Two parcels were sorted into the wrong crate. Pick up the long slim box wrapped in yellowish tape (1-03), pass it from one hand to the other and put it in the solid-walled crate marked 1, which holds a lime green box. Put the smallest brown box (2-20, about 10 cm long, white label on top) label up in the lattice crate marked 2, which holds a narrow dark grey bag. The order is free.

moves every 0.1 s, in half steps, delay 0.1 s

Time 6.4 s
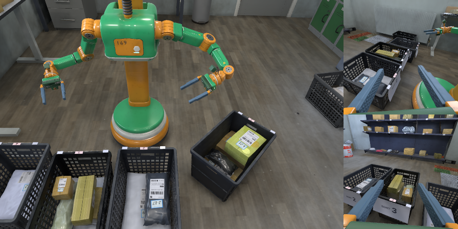C545 R363684449536521409407504464080e387660524 L523670451413535465457482589080e551633514

hold
R505498493502500500500 L496496500500502498500
R510494481506502503500 L492490497500502496500
R523486460512504503500 L485478492499506492500
R536478438516504504500 L475462489498510486500
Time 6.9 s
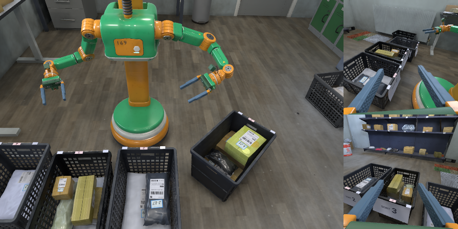C545 R366682444535526410406504465080e388661525 L521668451413538467459483589080e551631514

R546472421519506506500 L466450484498514482500
R551468413521506507500 L460440481498516480500
R553464412521508507500 L458434481499516478500
R555462410521508507500e459502443 L456434481499516476500
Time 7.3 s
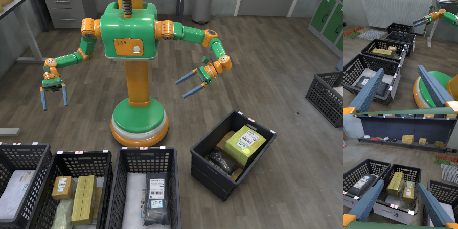C545 R376676426529542414405505471080e384660521 L513656447417551476467490594080e553625511

R555460410521506509500e458502414 L456434479499518478500
R553462412521506509500e472504384 L456432479499518478500
R551464411521508507500e501508359 L456432479497518477500
R551462411521510507500e541506340 L458432479496516479500
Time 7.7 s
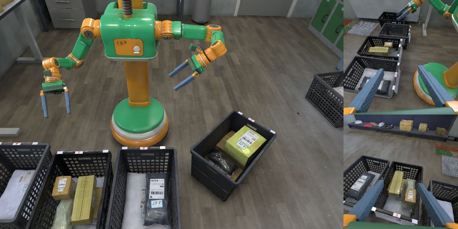C545 R388669407522558421403504476080e379661498 L504643442426566487478495597080e554612500

R553460412521508509500e570488335 L458430479498516480500
R555458414521506509500e579462348 L458430479499518478500
R554460416521506507500e576440370 L460436481496516479500
R552462422519506506500e575426392 L464442484496514483500
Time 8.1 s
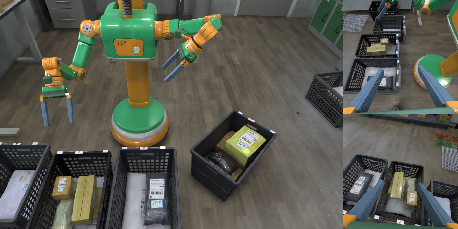C545 R399661389514571431402502483080e394654466 L495629438437578495490499599080e548595489

R542466439515506508500e566432423 L473456489497510488500
R529476459509504505500e548448453 L483470492499508492500
R517486478504502502500e529470475 L490482497
hold
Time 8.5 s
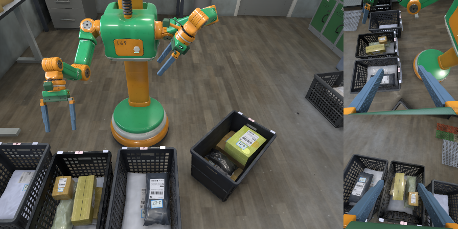C545 R405656379509578438401500486080e404643454 L491622436443582498496500600080e542588483

L498498502
hold
R500500500500500500500
hold
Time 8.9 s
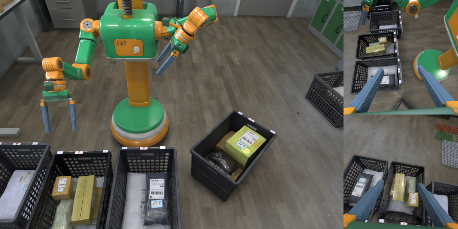C545 R405656378509578438401500486080e405643454 L491622436442582498496500600080e542588483

hold
R500502502 L500504502
R500510502e500510500 L500512502e498512496
R500520502e500520500 L500520502e498522496
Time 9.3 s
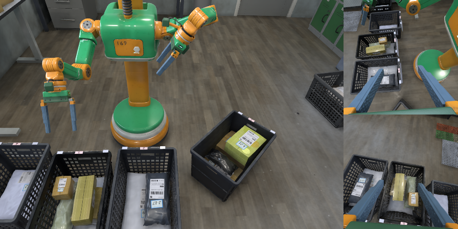C545 R405657378509578438401500486080e405644454 L491623436442582498496500600080e542589483

R500526502e500528498 L498526502e498528496
R500532502e500532498 L498532502e498534498
R500540502e500540500 L500540502e498540498
R500546502e500544500 L500546502e500544498
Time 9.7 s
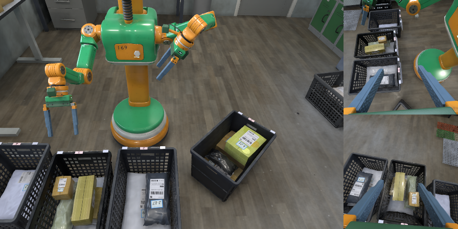C545 R405664378509578438401500486080e405651454 L491630436442582498496500600080e542596483

R500552502e500548502 L500552502e502546498
R500550502e500546502 L500550502e500544498
R500546502e500544500 L500546502e500544498
R498542502e500542498 L498542502e498542498
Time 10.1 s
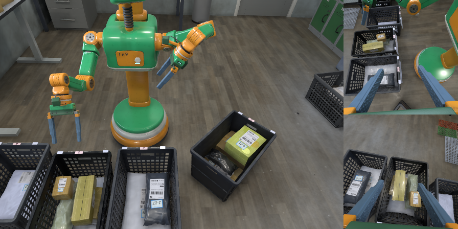C545 R405675378509578438401500486080e405661455 L491641436442582498496500600080e542606484

R498542502e500542498 L498542502e498542498
R500542502e500542498 L500542502e498542498
R500544502e500542500 L500542502e498544498
R500544502e500542500 L500544502e500544496
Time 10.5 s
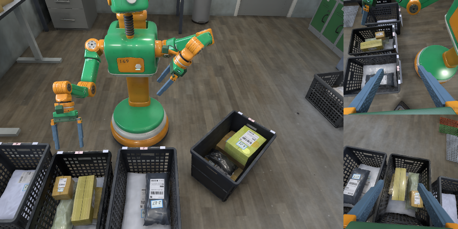C545 R405684378509578438401500486080e405670455 L491650436442582498496500600080e542615484

R500542502e500540500 L500542502e498542498
R500540500e500540498 L498540502e498540498
R500542500e500542498 L498542502e498542498
R500542502e500542498 L500542500e498544498
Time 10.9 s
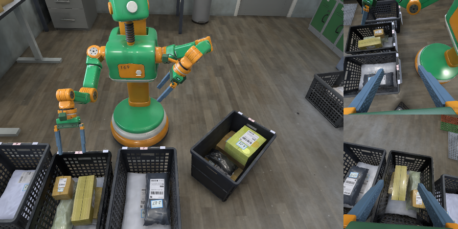C545 R405693378509578438401500486080e405679455 L491659436442582498496500600080e542624484

R500544502e500544500 L500544500e498544498
R500542502e500542500 L500542502e498544498
R500544502e500542500 L500544502e500544498
R498542502e500540500 L500542502e500542498
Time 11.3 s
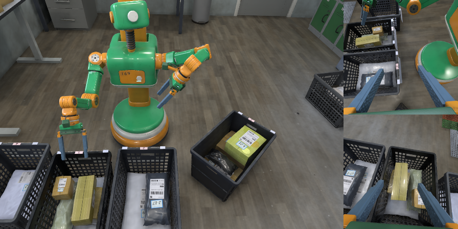C545 R405702378509578438401500486080e405688455 L491668436442582498496500600080e542633483

R498540500e500540500 L498540502e498540498
R500538500e500540498 L498538502e498540498
R500540502e500542500 L500542502e498542498
R500540502e500542500 L500540502e498542498
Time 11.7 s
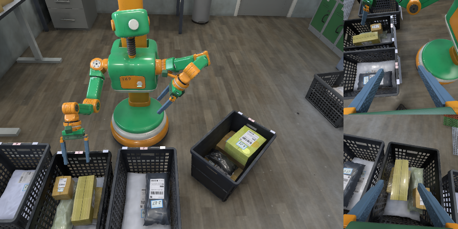C545 R405711378509578438401500486080e405697455 L491677436442582498496500600080e542642483

R500542502e500542500 L500540500e498542498
R500542500e500542500 L500542500e498542498
R500542500e500542500 L500544502e498542498
R500542502e500542500 L500544502e500544498
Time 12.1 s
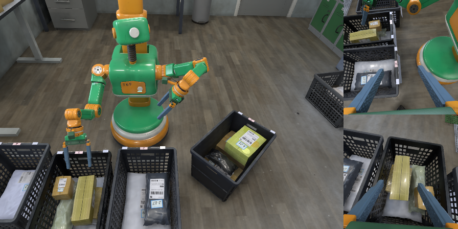C545 R405720378509578438401500486080e405706455 L491686436442582498496500600080e542651483

R500542502e500542500 L500542502e500542498
R500542502e500540500 L498540502e498540498
R500540500e500540500 L498538502e498540498
R500540500e500540498 L500540500e498542498
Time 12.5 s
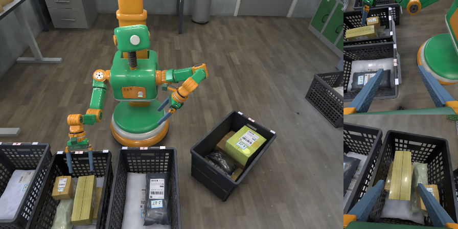C545 R405729378509578438401500486080e405715455 L491695436442582498496500600080e542660483

R500540502e500542498 L500542500e498542498
R500540502e500542498 L500540502e498542498
R500536500e500538498 L500536502e498540498
R500530500e498534496 L500530502e496536498
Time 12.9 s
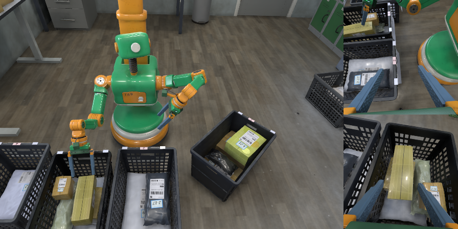C545 R405737378509578438401500486080e405724454 L491703436442582498496500600080e542669483

R498522502e498526498 L500524502e496528498
R498514502e500516498 L500516500e498518498
R500506500 Le500508498
hold
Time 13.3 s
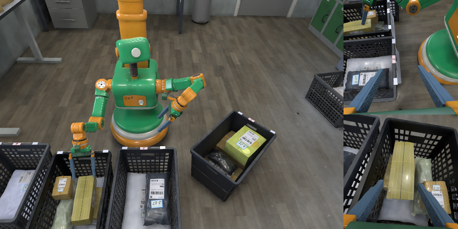C545 R405740378509578438401500486080e405727454 L491707436442582498496500600080e542673483

hold
hold
R499514494
R500528486e516504502
R500542480e526504501
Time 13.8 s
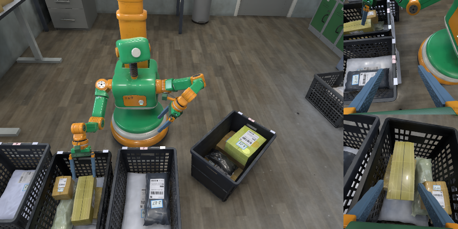C545 R405742377509578438401500486080e406728454 L491707436442582498496500600080e542673483

R501548476e526504501
R501548478e520504500
R502544482498500500500e512504501
R502542482
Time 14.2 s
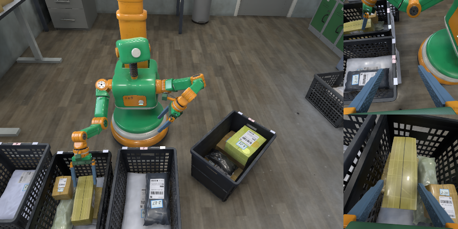C545 R406752372509578438401500486080e410728454 L491707436442582498496500600080e542673483

R502540482
R502536484
R501528488
R499516494
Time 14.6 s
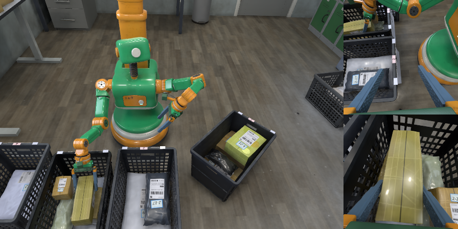C545 R406760369509578438401500486080e410728454 L491707436442582498496500600080e542673483

hold
hold
R500500502500500500497
hold
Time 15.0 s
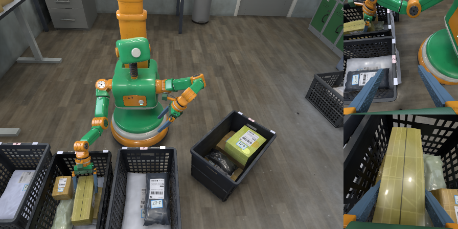C545 R406761368509578438401500486080e410728454 L491707436442582498496500600080e542673483

R500500500500500500497
hold
R500500500500500500497
hold
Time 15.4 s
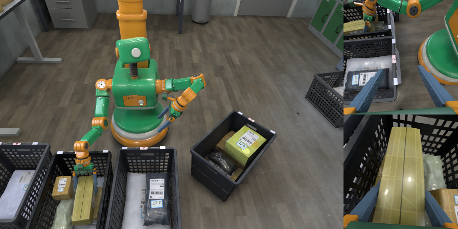C545 R406761368509578438401500486076e410728454 L491707436442582498496500600080e542673483

R500500502500498500497
hold
R500500500500500500497
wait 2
R500484502
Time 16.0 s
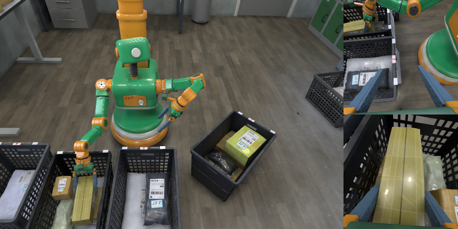C545 R406761368509578438401500485076e410728454 L491707436442582498496500600080e542673483

R500464504
R499434508
R499408510
R499392512
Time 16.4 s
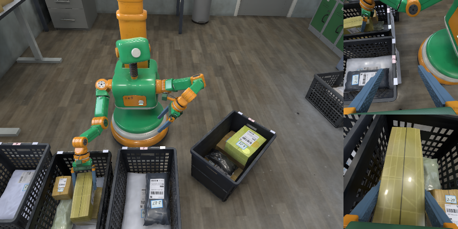C545 R406749369509578438401500485076e410724452 L491707436442582498496500600080e542673483

R500390516500496500500
R513404530500486498500
R527426544498474498500
R536458551498466500500
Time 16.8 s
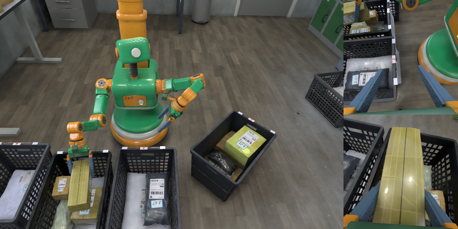C545 R409730376515578439403500476076e410717449 L491707436442582498496500600080e542673483

R542484553500462500500
R542494555500460498500e479522508
R542496555500460498500e436526512
R541500559502460498500e420520514
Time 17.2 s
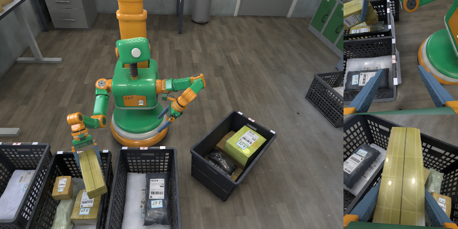C545 R417727387531577444413499450076e405721451 L491707436442582498496500600080e542673483

R543502562502458498500e432512516
R541500561502458498500e448506514
R541498561502460498500e462504512 L498500502
R541498561502460498500e471502511 L494500501
